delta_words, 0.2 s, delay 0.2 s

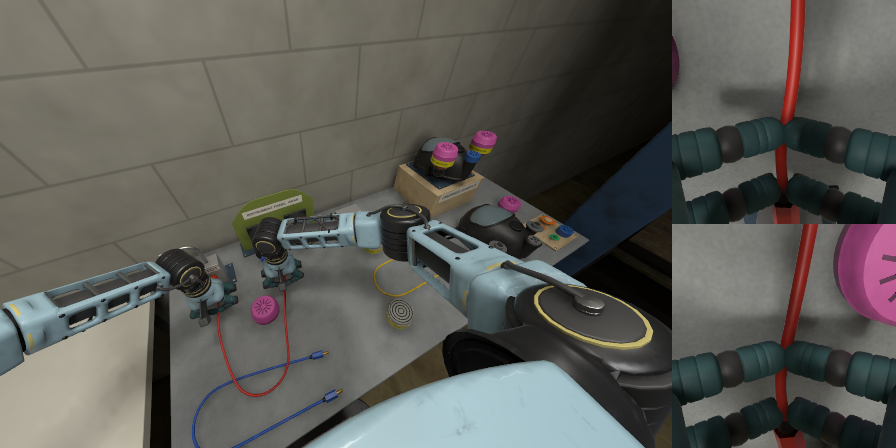R -156 624 347, 0 100 2, -95 0 -31, 0, tips 19 -7 108, 19 7 108, -19 9 109, -19 -8 109. L -329 623 266, -3 100 7, -92 0 -40, 0, tips 19 7 108, 19 -7 108, -19 -9 109, -19 9 109. Base. Camera 669, 0 73 69, 100 0 0

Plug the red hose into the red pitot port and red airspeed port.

R left 8 away 20 cw 1t500509493i500486488m500485487r500515487 L left 8 away 17 tipaway 0t500491493i500514489m500515487r500485487
